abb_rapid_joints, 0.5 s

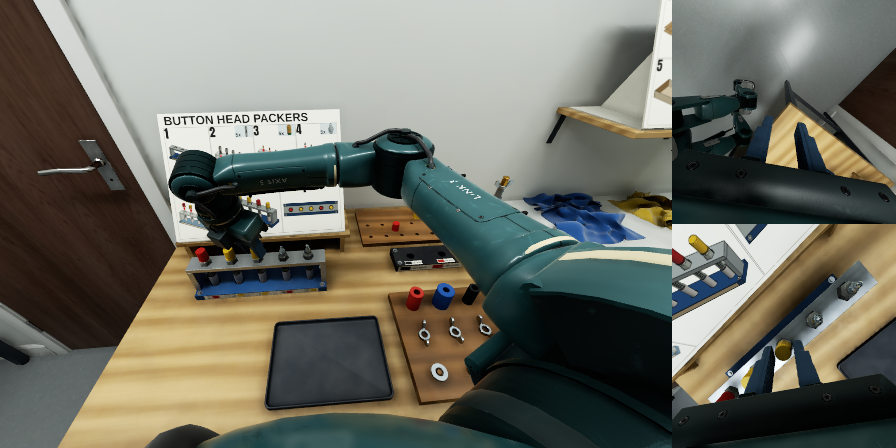R joints 90 17 -92 86 -103 98 -57, 513 -80 120, 15 -24 -96, -82 -57 1, 25. L joints 144 77 -124 125 -71 99 -44, 329 330 238, 0 1 -100, 100 0 0, 29. Torso joints 372. Base. Head -30 39. Camera 103 -43 491, 67 -39 -63, -51 -86 0
T_ROB_R: MoveAbsJ [90.1,17.3,-91.5,85.7,-103.2,97.9,-57.1], vmax, fine, tool0;
T_ROB_R: g_MoveTo 25.2;
T_ROB_L: MoveAbsJ [143.7,76.9,-123.7,124.7,-70.7,99.5,-44.3], vmax, fine, tool0;
T_ROB_L: g_MoveTo 29.4;
Set_torso [372.1];
Set_base [0.0,0.0,0.0];
Set_head [-30.4,39.0];

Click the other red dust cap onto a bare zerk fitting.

T_ROB_R: MoveAbsJ [92.1,20.9,-89.7,89.3,-100.9,100.0,-56.5], vmax, fine, tool0;
T_ROB_R: g_MoveTo 26.4;
T_ROB_L: MoveAbsJ [143.7,76.8,-123.7,124.8,-70.6,99.4,-44.1], vmax, fine, tool0;
Set_base [0.1,0.0,0.0];
